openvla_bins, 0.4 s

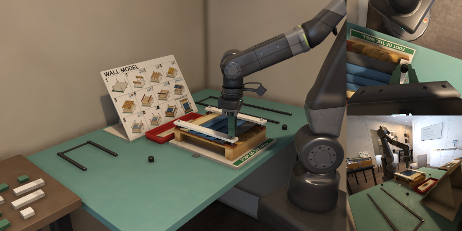R 193 50 1044, 5 93 36, -36 35 -86, 18. Base. Camera 534, -5 -93 -36

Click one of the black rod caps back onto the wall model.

128 135 131 128 128 128 0 128 128 128
